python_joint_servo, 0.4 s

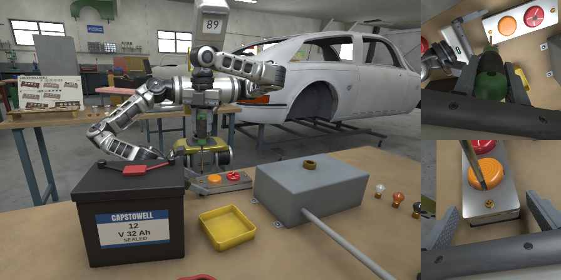R joints 40 49 -54 98 -69 61 -69, 416 -91 27, -6 84 -54, 100 7 0, 94. L joints 104 -4 -82 71 -79 102 -131, 417 -87 231, 0 0 -100, 47 88 0, 34. Torso joints 475. Base. Camera 1065 -221 426, -91 23 -34, 23 97 2
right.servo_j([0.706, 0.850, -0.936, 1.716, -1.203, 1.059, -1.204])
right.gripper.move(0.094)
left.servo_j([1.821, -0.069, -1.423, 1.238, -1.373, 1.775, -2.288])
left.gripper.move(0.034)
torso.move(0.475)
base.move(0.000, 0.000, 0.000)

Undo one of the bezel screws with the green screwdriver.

right.servo_j([0.706, 0.851, -0.935, 1.717, -1.202, 1.059, -1.204])
left.servo_j([1.804, -0.083, -1.422, 1.229, -1.392, 1.771, -2.490])
left.gripper.move(0.001)
